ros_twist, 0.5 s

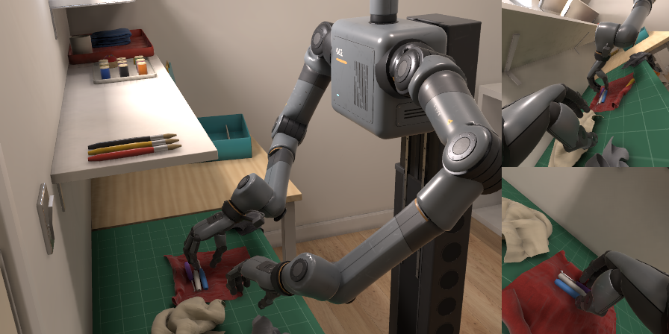R 528 -8 829, 20 -2 -98, 98 -4 20, 26, tips 16 26 124, 25 68 125, 6 68 125, -14 68 121. L 472 235 881, 19 -39 -90, -43 79 -44, 40, tips 17 -19 124, 26 -75 125, 6 -75 125, -15 -75 121. Base. Camera 732 1206 1581, -25 -89 -38, -95 29 -6

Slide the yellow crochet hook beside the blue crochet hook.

right_twist: {linear: {x: -0.016, y: -0.003, z: 0.003}, angular: {x: 0.01, y: 0.03, z: -0.08}}
right_gripper: {position: 0.026}
right_thumb: {thumb_x: 0.000, thumb_y: 0.000, thumb_z: 0.000}
right_index: {index_x: 0.000, index_y: 0.000, index_z: 0.000}
right_middle: {middle_x: 0.000, middle_y: 0.000, middle_z: 0.000}
right_ring: {ring_x: 0.000, ring_y: 0.000, ring_z: 0.000}
left_twist: {linear: {x: 0.000, y: 0.000, z: 0.000}, angular: {x: 0.00, y: 0.00, z: 0.00}}
left_gripper: {position: 0.040}
left_thumb: {thumb_x: 0.000, thumb_y: 0.000, thumb_z: 0.000}
left_index: {index_x: 0.000, index_y: 0.000, index_z: 0.000}
left_middle: {middle_x: 0.000, middle_y: 0.000, middle_z: 0.000}
left_ring: {ring_x: 0.000, ring_y: 0.000, ring_z: 0.000}
cmd_vel: {linear: {x: 0.000, y: 0.000}, angular: {z: 0.000}}
